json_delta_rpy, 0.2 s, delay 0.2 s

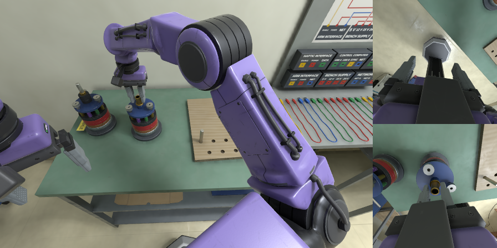R 618 -165 191, 0 0 -100, -54 -84 0, 29. L 349 85 306, 0 0 -100, 0 -100 0, 94. Base. Head -34 49. Camera 115 -44 590, 55 -37 -75, -57 -83 0

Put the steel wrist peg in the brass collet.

{"right": {"position": {"x": -14.9, "y": -11.0, "z": 15.2}, "rotation": {"roll": 0.0, "pitch": 0.1, "yaw": 1.8}}}
